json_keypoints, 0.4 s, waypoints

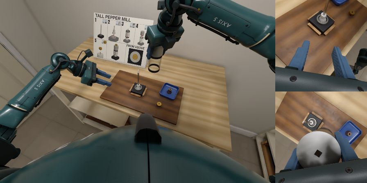R 510 -42 286, 28 15 -95, 47 -88 0, 52. L 492 174 139, 19 -74 -65, -97 -26 0, 44. Base. Head 4 52. Camera 104 5 559, 61 4 -79, 6 -100 0
{"right": {"points": [475.7, -60.5, 400.0, 493.1, -10.3, 286.6, 526.5, -73.6, 286.3]}, "left": {"points": [468.8, 262.5, 216.8, 461.2, 165.7, 139.4, 523.2, 182.2, 139.2]}, "base": [0.0, 0.0, 0.000], "head": [0.063, 0.911]}

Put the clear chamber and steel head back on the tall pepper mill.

{"right": {"points": [496.8, 4.6, 368.3, 517.2, 50.9, 255.2, 546.1, -3.6, 255.0]}, "left": {"points": [468.8, 263.1, 217.1, 461.1, 166.3, 139.7, 523.1, 182.8, 139.4]}, "base": [-0.1, 0.3, 0.000]}
